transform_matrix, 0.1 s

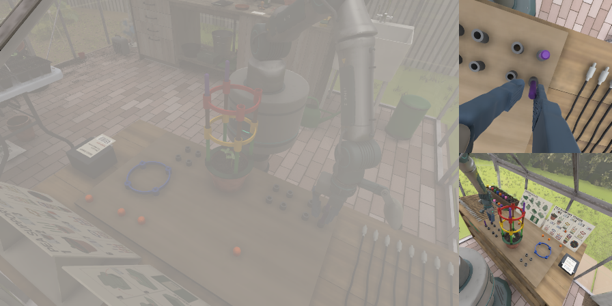R 332 485 886, -1 0 -100, -22 98 0, 21. Base. Camera 885 570 1533, -57 -49 -66, -68 73 4
matrix: -0.976 -0.217 -0.005 0.332 -0.217 0.976 -0.003 0.485 0.006 -0.002 -1.000 0.886; gripper: 0.021
base: 0.000 0.000 0.000

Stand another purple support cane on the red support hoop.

matrix: -0.976 -0.217 0.000 0.332 -0.217 0.976 -0.006 0.485 0.001 -0.006 -1.000 0.886; gripper: 0.000
